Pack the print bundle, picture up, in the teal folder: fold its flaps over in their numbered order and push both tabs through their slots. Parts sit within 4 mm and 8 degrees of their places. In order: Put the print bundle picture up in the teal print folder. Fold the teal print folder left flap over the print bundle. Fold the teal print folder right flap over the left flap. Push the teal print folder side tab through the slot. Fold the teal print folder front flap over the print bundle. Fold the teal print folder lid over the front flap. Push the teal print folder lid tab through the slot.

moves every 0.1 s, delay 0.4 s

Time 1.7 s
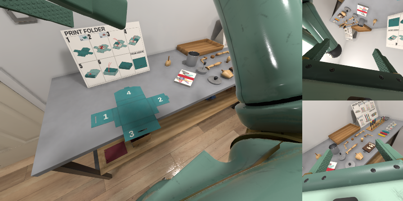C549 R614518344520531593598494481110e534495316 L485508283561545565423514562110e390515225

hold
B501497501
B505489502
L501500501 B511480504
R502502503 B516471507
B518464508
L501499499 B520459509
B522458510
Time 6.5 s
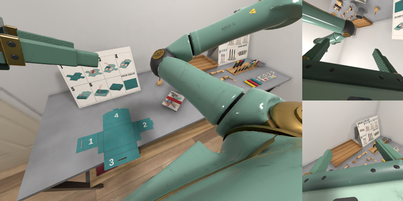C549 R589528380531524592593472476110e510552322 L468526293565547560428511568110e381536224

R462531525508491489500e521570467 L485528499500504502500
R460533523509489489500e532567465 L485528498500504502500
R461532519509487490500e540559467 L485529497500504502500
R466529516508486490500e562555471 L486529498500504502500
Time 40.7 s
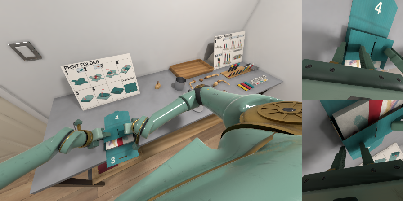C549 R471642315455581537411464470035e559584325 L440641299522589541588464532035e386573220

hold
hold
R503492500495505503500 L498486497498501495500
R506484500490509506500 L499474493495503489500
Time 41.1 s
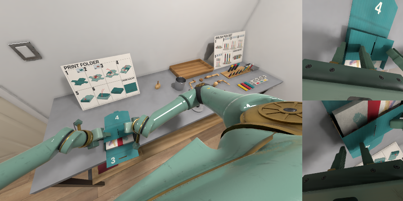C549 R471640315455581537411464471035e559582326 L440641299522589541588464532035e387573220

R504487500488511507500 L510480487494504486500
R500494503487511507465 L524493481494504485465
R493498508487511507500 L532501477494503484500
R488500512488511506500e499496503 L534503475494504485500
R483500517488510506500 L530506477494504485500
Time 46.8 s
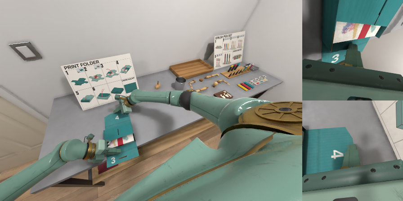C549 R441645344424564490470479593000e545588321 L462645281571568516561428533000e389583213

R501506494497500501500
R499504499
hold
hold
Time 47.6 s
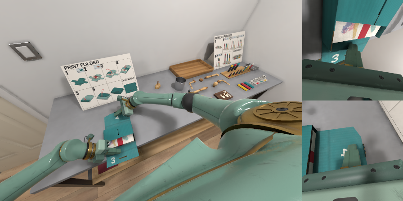C549 R443646339422561485470485594000e548590320 L462645281571569516562429533000e389583213

R499505500 L500495497
L496495483
R500505500500500499500 L492497467
L491499459
L492500462
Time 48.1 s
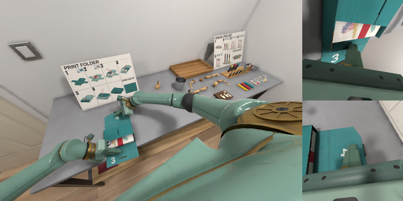C549 R443646339422561484470485594000e548590320 L462644281571569516562429533000e389582212

L495503477501501500500
L498507492503501500500
L500507500504500501500
L500504502504500502500
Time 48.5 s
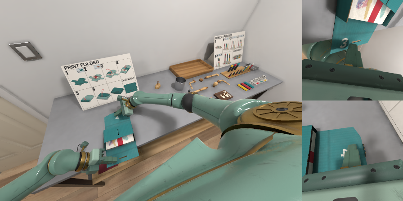C549 R443646339422561484470486594000e548591320 L458643266570569517562429533000e384579199

L499502504503500501500
L498500505502500501500
hold
L499498502501500500500
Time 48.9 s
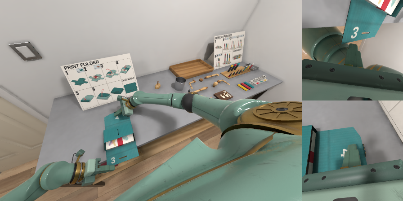C549 R443646339422561484470486594000e548591320 L458646264569569520563428529000e384580196

L499497502
L499496502
L499495502
L499494503
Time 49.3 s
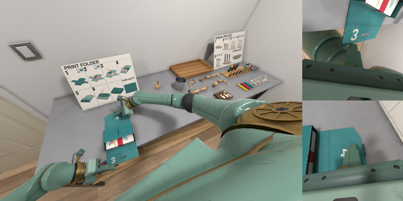C549 R443646339422561484470486594000e548591320 L457646264569569521564428528000e384580196

L499491503
L498488504
L498487505
L498487506
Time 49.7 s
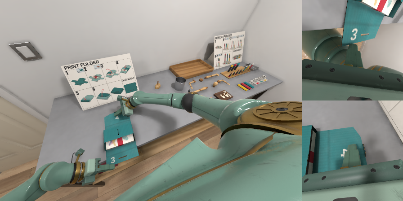C549 R443646339422561484470486594000e548591320 L457644265569569521564428527000e384579196

L498487507
L497487508
L496487510501500500500
L496488512502500501500
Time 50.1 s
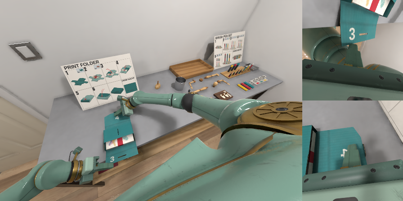C549 R443646339422561484470486594000e548591320 L457639266569569521564428527000e383577196

L495490514505499502500
L495494515508499503500
L495501514512500504500
L495507513515500505500
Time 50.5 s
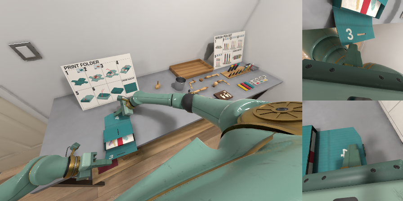C549 R443646339422561484470486594000e548591320 L456633270569569522564428526000e382574198

R500505499 L497512509516500505500
L499515504516500505500
L501520498511499504500
L502523494
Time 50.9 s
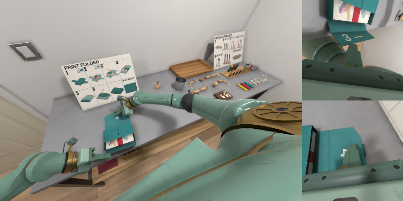C549 R443646339422561484470486594000e548591320 L454632274565569531568428516000e382575197

L501518495
L500508500
L498499504
L498492506499498500500
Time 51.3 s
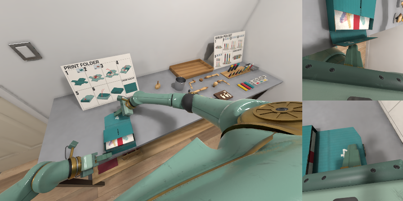C549 R443646339422561485470485594000e548591320 L454639275561566544572431504000e384579193

L497489509497494499500
L496490512495491498500
L496493514493489497500
L496495515492489496500
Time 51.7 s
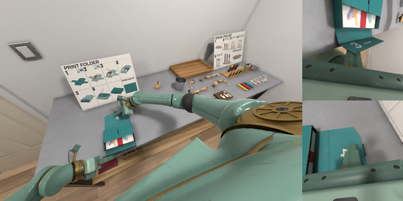C549 R443646339422561485470486594000e548591320 L454641275560566545572431505000e384579193

L496498514492489495500
L497501513492490494500
L498502508494494496500
hold
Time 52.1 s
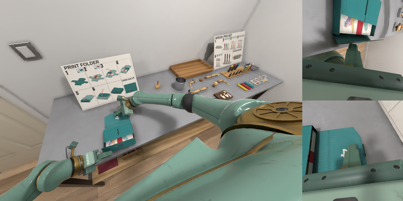C549 R443646339422561485470485594000e548591320 L452638281556568547567429523000e385580196

hold
hold
L500502500494500496500
L499502501489500493500
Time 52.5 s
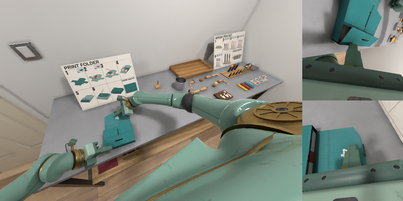C549 R443646339422561485470485594000e548591320 L451637284556569546560428535000e385581198

L500503500491500495500
R500503499 L500505499
R500495499
R500486502
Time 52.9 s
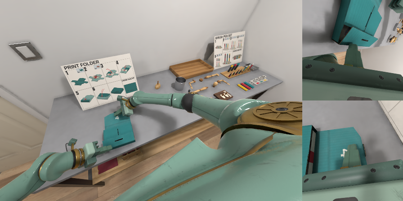C549 R443646339422561485470485594000e548591320 L451637284560569541556428540000e385581200

R495486521
R490495536
R492506525499500500500
R497514507498500499500
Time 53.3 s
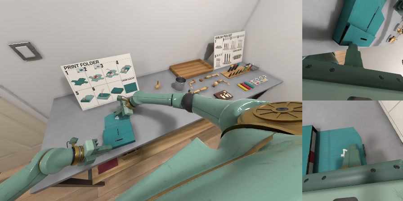C549 R443643339422561484470486594000e549589321 L451638284561569539555428542000e385581200

R501512499498500499500
R501506497498500499500
R501502496497500499500
R501501496497500499500
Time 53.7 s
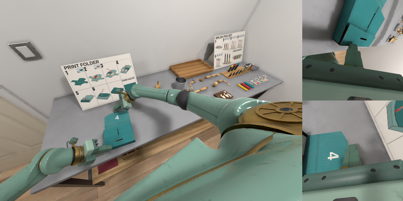C549 R440644349423561483470487594000e540588320 L451638284561569539555428542000e386581200

R501500497497500499500
R501499497497500499500
R500496497
R500494498
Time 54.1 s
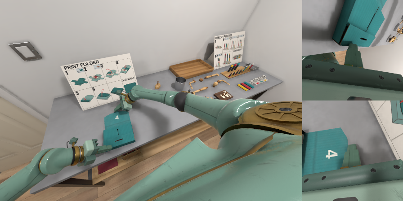C549 R441646348423561481470492595000e539589319 L451638284561569539555428542000e385581200

R499496501
R499500503
R499503503
R500505500
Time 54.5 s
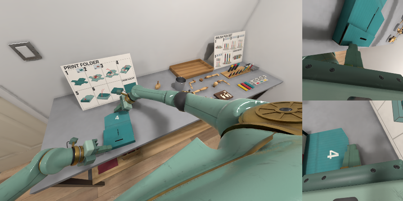C549 R441645347424561480470494595000e539588320 L451638284561569539555428542000e385580200

R500503497
R502500496
R503496497499500499500
R503492498498500499500
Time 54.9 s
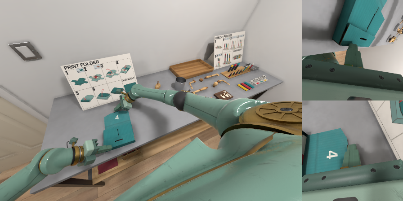C549 R440646348424561479469495595000e537588320 L451638284561569539555428542000e385581200

R502486497
R503481495
R504477491
R505477487e519489510
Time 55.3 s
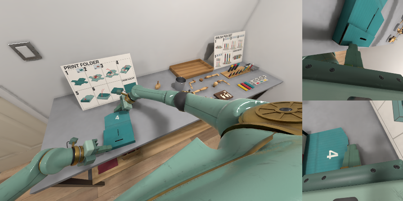C549 R441644347424562479470496595000e539588320 L451638284561569539555428542000e385580200

R507479483498499500500
R508481480496499499500
R509486480492499497500
R510491482487499495500
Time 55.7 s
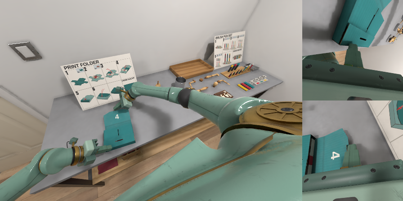C549 R442636345424562479470496595000e547584324 L451638284561569539555428542000e385580200

R510495482484499493500
R508497483483499492500
R508500484483499491500
R508504487485498490500
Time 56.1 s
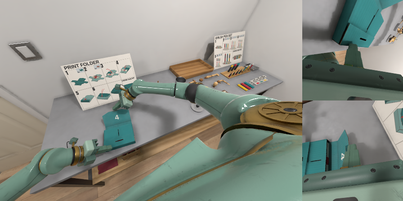C549 R446628338426562474470504595000e552581327 L451638284561569539555428542000e385581200

R514518494489498492500
R520534499492498494500
R514537501
R505531500
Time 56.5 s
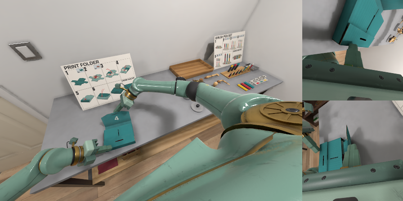C549 R449628330435561456471534590000e550579328 L451638284561569539555428542000e385581200

R500518499
R500505498
R501495496
R503491493
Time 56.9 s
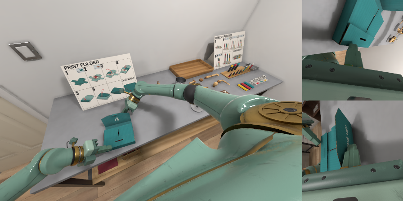C549 R455640330439561450472542586000e548585324 L451638284561569539555428542000e385580200

R503490490
R504491488
R504493486
R504496486499500500540
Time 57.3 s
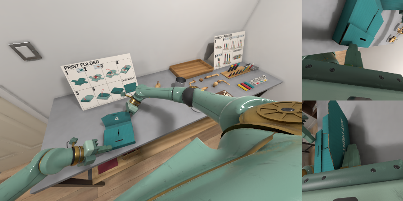C549 R456641328439562451472542587000e550584324 L451638284561569539555428542000e385580200

R503499491499500500540
R501501496500500500540
R500500499500499500516
hold
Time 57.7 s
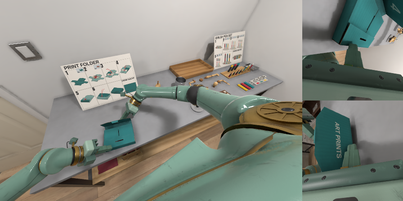C549 R457638324438562451472541587000e555584325 L451638284561569539555428542000e385580200

hold
R499500500499500499500
R496501496495499495500
R492502492492498492492
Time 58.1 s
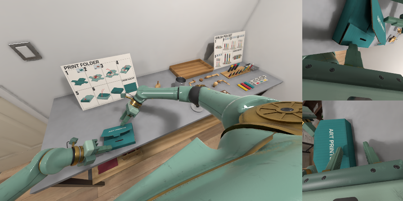C549 R458638322439561450472542586052e555584325 L451638284561569539555428542000e385581200

R490502488494498494500
R490502485
R491501483499500499500
R491501483
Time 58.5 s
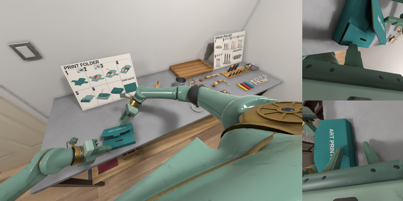C549 R456639321442561446473548584052e550583325 L451638284561569539555428542000e385580200

R494501489
R498500497500500500500
hold
hold
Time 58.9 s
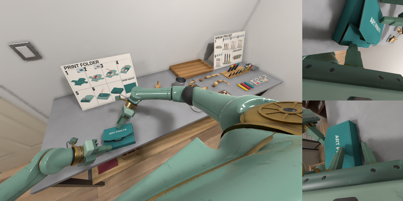C549 R452639315446561443474553581044e547584324 L451638284561569539555428542000e385580200

hold
R500501500 L500502499
L501502498
R500501501 L501501497
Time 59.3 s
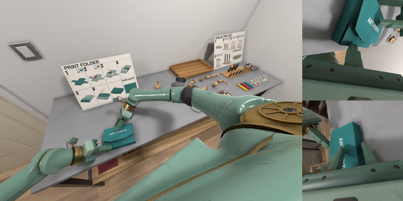C549 R451639313446561442474553581044e546584324 L451638284561569539555428542000e385581200

L501501496
L501502497
hold
hold
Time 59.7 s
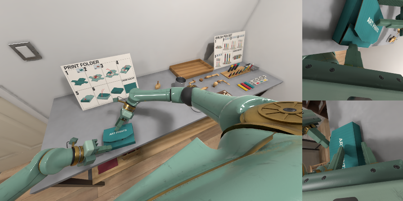C549 R451639313446561442474553581044e546584324 L451638284560569539555428542000e385580200

hold
R500501500 L501502498
R500502500
R500502499 L501503498
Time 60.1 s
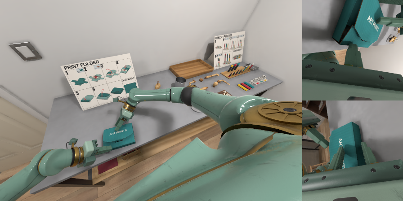C549 R451639313446561442474553581044e546584324 L451637283560569539555428542000e385580200

R500502499 L501504498
R500502499
L501504499
R500502499 L501504499
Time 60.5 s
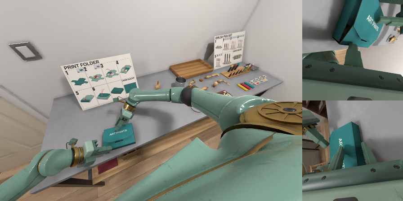C549 R451640313446561442474553581044e546584324 L451637283560569539555428542000e385580200

R500502499
R500502500
R501503500
hold
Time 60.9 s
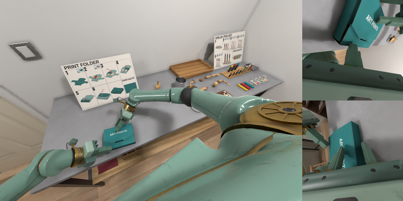C549 R451641313446561442474553581044e546585324 L451638283560569539555428542000e385580199

R501502500
R500498500
R500495500
R500494500
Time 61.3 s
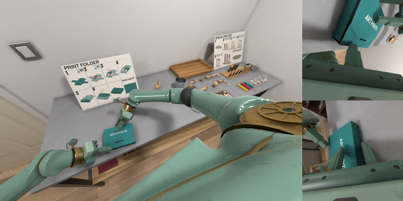C549 R451641313445561442474553581045e546585324 L451638283560569540555428542000e385580200

hold
hold
hold
hold
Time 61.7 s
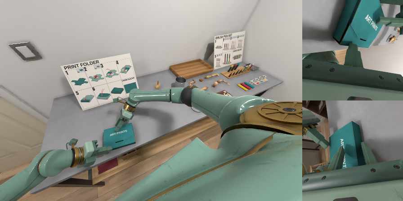C549 R452639313446561442474553581044e547584324 L451638283560569540555428542000e385580199

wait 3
R500494502 L501499499
R500488503501500500500 L500492498499499500540
R502483504507501504500 L496483498500494499540
R506480504513502508516 L491478497500489499540
R513479505516503510500 L486479493500488500522
R518480505516503510500 L481479491500488500500
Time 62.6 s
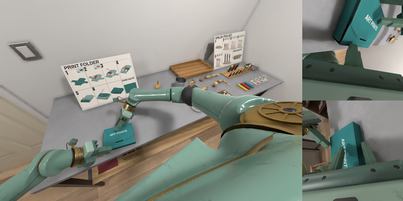C549 R452637313446562443474552581044e548583325 L451636282560569539555428543008e385580199

R526481504515503510500 L475480487500487500500
R533482502515503510500 L470483484500488500500
R541483500515503511500 L465485479500488500500
R543485498514502510500e554482487 L463487478500489500500
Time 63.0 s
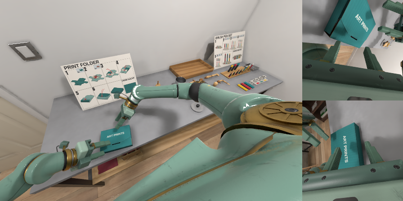C549 R457628316436565460472529592060e561578327 L445627280553569549547428552060e382575190

R528491498509501506500 L476492486500493500500
R509497499 L492498496
hold
hold
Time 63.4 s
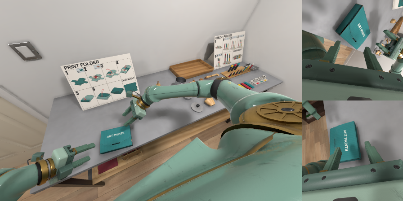C549 R473621317425562478474502596060e584572324 L430620271543569558536428559060e380564174

hold
hold
hold
R500501499
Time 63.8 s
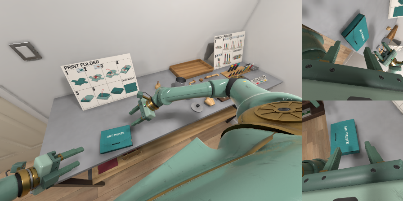C549 R476620317424561480474500597060e587571323 L428620270541569559535428560060e380563172

hold
R501500499
hold
hold
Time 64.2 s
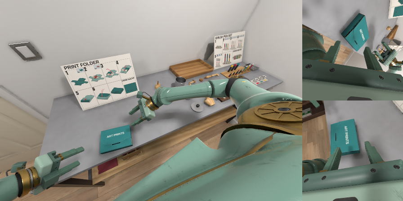C549 R476620317424561480474500597060e587571323 L428620270541569559535428560060e380563173

hold
hold
hold
hold
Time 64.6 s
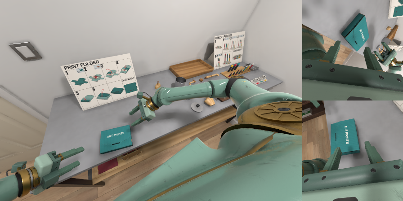C549 R476620316424561480474500597060e587571323 L428620270541569559535428560060e380563173

hold
hold
hold
hold
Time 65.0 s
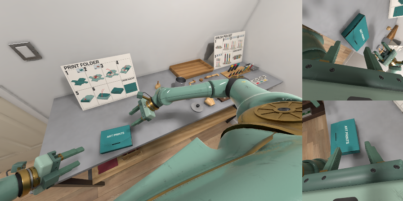C549 R476620316424561480474500597060e587571323 L428620270541569559535428560060e380563173

hold
hold
hold
hold
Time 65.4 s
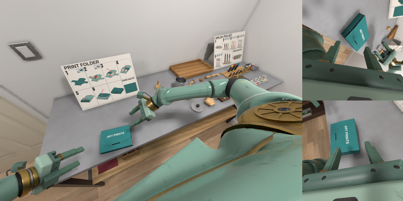C549 R476620316424561480474500597060e587571323 L428620270541569559535428560060e380563173

done
